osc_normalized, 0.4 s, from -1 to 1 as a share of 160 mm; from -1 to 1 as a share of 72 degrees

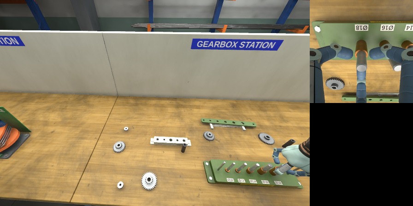R 292 -315 84, 0 0 -100, 50 87 0, 32, tips 0 -24 132, 21 12 133, -21 12 132. Base. Camera 58 215 646, 75 4 -66, 6 -100 0

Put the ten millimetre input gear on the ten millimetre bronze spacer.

[-0.030, -0.085, 0.318, 0.003, 0.000, 0.000, 0.54, 0.000, 0.000, 0.000, 0.000, 0.000, 0.000, 0.000, 0.000, 0.000, 0.000, 0.000, 0.000]
